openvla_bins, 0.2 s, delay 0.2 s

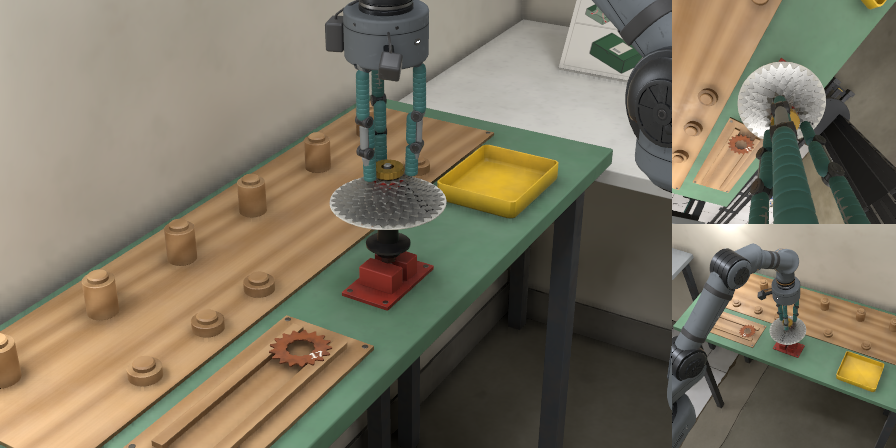R 64 -77 1395, 3 88 48, 73 -35 59, 46. Base. Camera 775, -3 -88 -48

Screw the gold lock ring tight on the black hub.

128 128 128 125 53 88 91 128 128 128
